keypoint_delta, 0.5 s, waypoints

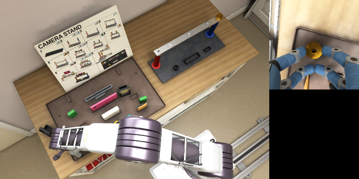R -266 1057 99, -1 100 0, -75 -1 66, 26, tips 18 -21 146, 18 21 147, -18 7 142, -18 -6 142. Camera 1097, 0 94 34, 100 0 0

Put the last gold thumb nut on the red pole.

R556409571495501519506501480t500513496i500481494m500497498r500504499
